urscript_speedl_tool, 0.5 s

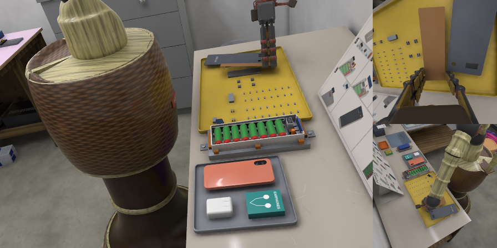R 177 514 1007, -5 94 -32, 16 33 93, 56. Camera 1314, -11 58 81, 98 19 0

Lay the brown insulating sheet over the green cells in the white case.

speedl(in_tool([0.001, -0.008, -0.025, 0.00, 0.00, 0.00]), a=5)
rq_move(162)
